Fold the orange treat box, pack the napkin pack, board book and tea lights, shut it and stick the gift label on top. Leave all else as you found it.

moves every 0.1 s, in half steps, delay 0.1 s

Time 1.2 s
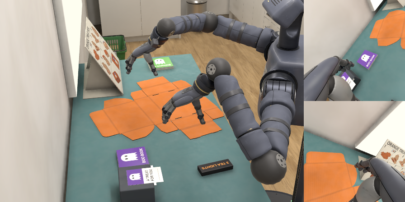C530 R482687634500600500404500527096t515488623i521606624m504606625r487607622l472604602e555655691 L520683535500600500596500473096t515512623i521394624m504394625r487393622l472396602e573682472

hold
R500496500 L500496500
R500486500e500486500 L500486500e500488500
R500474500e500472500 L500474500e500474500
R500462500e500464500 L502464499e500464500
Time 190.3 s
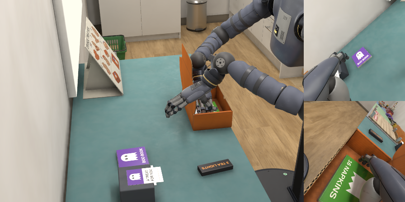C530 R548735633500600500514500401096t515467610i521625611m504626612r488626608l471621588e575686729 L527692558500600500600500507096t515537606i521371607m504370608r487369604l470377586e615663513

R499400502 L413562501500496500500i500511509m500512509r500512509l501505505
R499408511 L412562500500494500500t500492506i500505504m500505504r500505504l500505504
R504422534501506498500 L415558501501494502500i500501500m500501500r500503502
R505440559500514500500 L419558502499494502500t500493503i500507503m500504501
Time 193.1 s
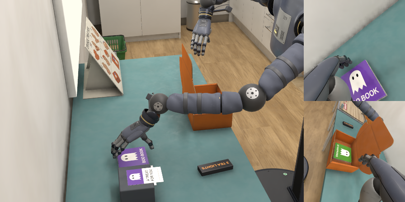C530 R553688693500600500470500405096t515467610i521625611m504626612r488626608l471621588e609642777 L473731557501600500598499518096t515522617i521385618m504384620r487383615l472389597e576673552

L498520501
hold
L502502499
hold
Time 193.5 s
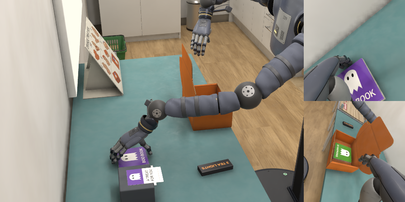C530 R553688693500600500470500405096t515467610i521625611m504626612r488626608l471621588e609642777 L472736558500600500598500518096t515522617i521385618m504384620r487383615l472389597e575674555

Lt500497502i500503502m500505503r500504503l500508506
Lt500489506i500511506m500512505r500512506l500510507
Li500511506m500512505r500512505
Lt500492504i500511505m500512503r500511503l500504502
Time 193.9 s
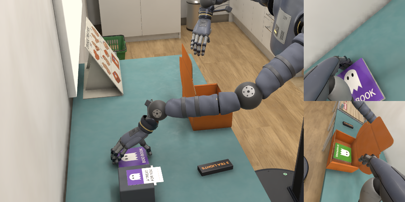C530 R553688693500600500470500405096t515467610i521625611m504626612r488626608l471621588e609642777 L472736558500600500598500518096t515519620i521388621m504388622r487388619l472396603e575674555

Lt500497500i500501500m500498499r500502501l500499499
Lt500486503i500504501m500498499r500500501
Lt499477504i500507501m500500499
Lt499477504i500511503m500504501r500504501
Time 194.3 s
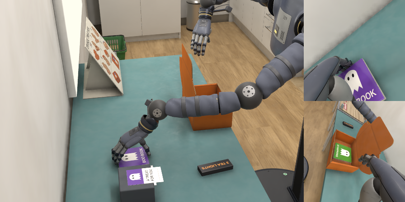C530 R553688693500600500470500405096t515467610i521625611m504626612r488626608l471621588e609642777 L472736558500600500598500518096t516515621i521392623m504392623r487393621l472398603e575674555

Li500513504m500506502r500504501
hold
Lm500506501
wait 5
L500496500
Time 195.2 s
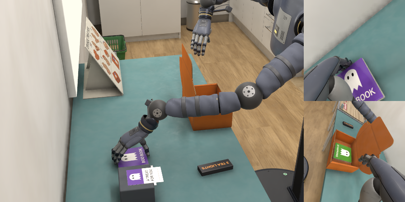C530 R553688693500600500470500405096t515467610i521625611m504626612r488626608l471621588e609642777 L472736557500600500598500518096t515512622i521391622m504392624r487392621l472397603e575674555

L500490500
L498474501
L502458501
L518432503500506500500t498482503i500515504m500507501r501504501e518490455
